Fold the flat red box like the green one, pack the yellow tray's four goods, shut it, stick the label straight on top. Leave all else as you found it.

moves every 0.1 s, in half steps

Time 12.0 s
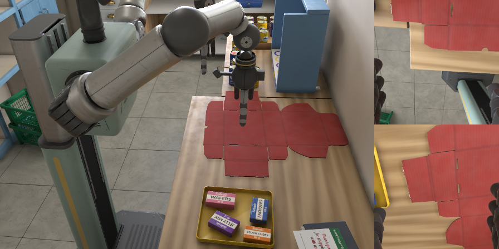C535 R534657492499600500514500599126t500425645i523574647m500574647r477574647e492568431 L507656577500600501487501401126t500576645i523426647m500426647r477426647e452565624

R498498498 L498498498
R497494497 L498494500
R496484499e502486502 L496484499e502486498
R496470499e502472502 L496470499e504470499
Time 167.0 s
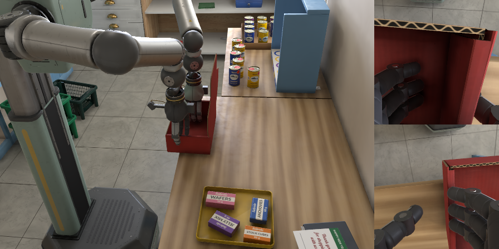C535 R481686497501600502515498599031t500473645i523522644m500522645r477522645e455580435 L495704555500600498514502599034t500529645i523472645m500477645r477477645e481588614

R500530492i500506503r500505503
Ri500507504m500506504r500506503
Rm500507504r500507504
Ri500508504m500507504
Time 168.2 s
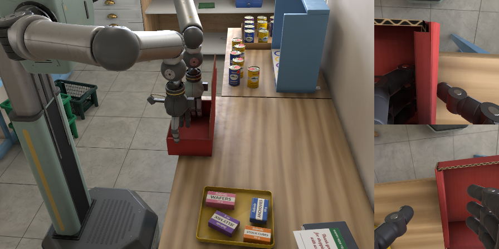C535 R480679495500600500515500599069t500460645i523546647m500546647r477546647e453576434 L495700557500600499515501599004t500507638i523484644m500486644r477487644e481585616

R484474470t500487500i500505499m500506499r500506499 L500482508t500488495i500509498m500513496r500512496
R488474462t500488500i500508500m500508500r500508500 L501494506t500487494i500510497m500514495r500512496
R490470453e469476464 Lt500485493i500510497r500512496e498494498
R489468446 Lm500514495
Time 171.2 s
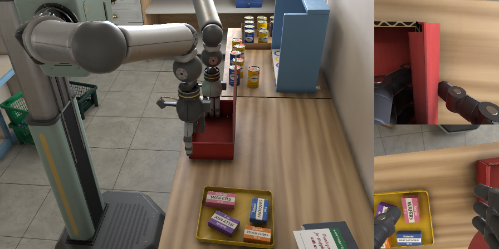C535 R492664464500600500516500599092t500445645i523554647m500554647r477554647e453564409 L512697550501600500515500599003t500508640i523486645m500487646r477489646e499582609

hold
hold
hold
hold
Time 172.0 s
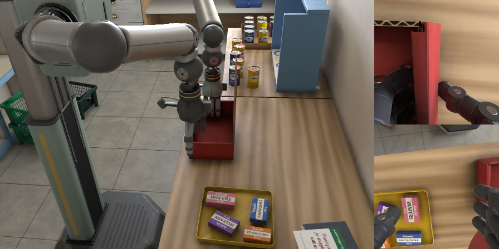C535 R493664464500600500516500599092t500445645i523554647m500554647r477554647e453564409 L513698550500600500515500599003t500508640i523486645m500487646r477488646e499583609

L515516497
L515518497
L515518497500502500500
L515516495
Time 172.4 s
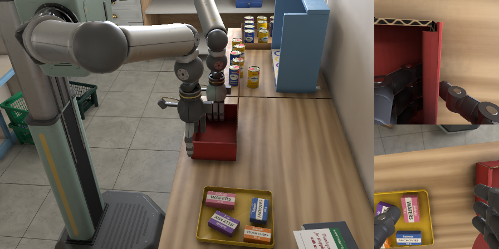C535 R493664464500600500516500599092t500445645i523554647m500554647r477554647e453564409 L517702549500600500516500599003t500509641i523486645m500487646r477488646e500586606

L511512496
L504506499
hold
hold
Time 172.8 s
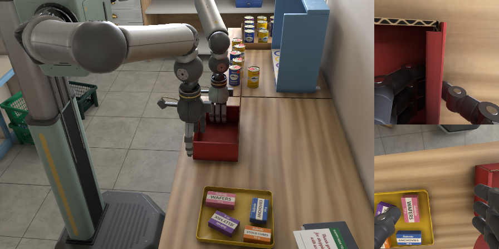C535 R493664464500600500516500599092t500445645i523554647m500554647r477554647e453564409 L519703548500600500517500599003t500509641i523486645m500488646r477488645e500587605

hold
R503502495 Lt500491496i500505498m500507497r500507497
R507506487 Lt500501500i500501500m500501500r500501500
R510508484 Li500499500m500499500r500499500
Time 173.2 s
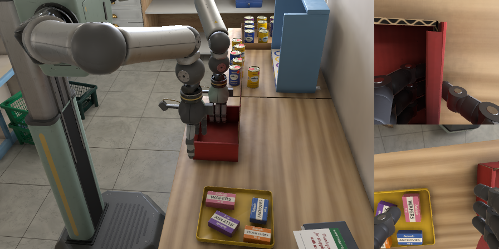C535 R494665462500600500516500599092t500445645i523554647m500554647r477554647e453565408 L519703548500600500517500599006t500510641i523486645m500487646r477488646e500587605

R512508482500502500500
R515510481 L500502502t500500499i500499500m500499500r500499500
R515510479 Lt500501500i500499500m500499500r500499500
R513510478 L498494502t500505500i500495500m500494500r500494500
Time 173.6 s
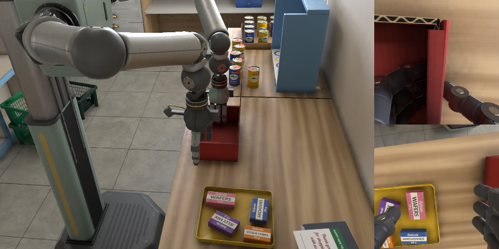C535 R498668457500600500517500599092t500445645i523554647m500554647r477554647e452567407 L519704548500600500517500599009t500512641i523484645m500485646r477486646e500587605

R513512476500502500500 L498488502t500513502i500490500m500488500r500487500
R515512477 L498468502t500517503i500488501m500487500r500486500
R515512477 L498448502m500491501r500491501
R515512477 L498432502t500509502i500496501
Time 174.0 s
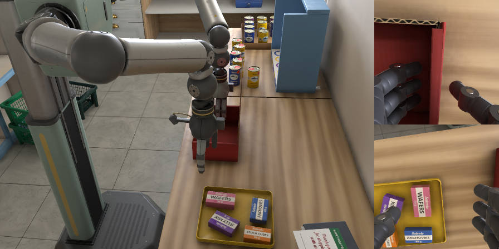C535 R501671452499600500517500598092t500445645i523554647m500554647r477554647e452569407 L519696549500600500516500599036t500526644i523473646m500473646r477473646e499584607

R516512475498502498500 L499422504e495446513
R515512477 L499422506i500499500
R513512478500502500500 L499426512496496501500
R513510478 L503432542485484505500
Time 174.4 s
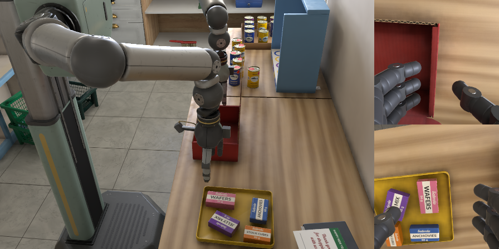C535 R505674447500600500519500598092t500445645i523554647m500554647r477554647e452570406 L519681549500600498515502599039t500529645i523472646m500472647r477472647e498573612

R515508481 L508434575471472510500e451480630
R511506486 L510436603459462518500e423490661
R508506490 L508440610453456520500e403510661
R507506487498502498500 L507444590454454525500
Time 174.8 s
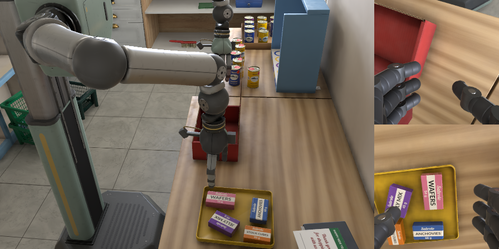C535 R508676443500600500519500598092t500445645i523554647m500554647r477554647e452572406 L521666570493594466483533593039t500529645i523472646m500472647r477472647e482571644

R505506487e507498506 L507446559459458528500
R504504491 L514450521461464536500
L523456497463468549500
L537458482459470565500
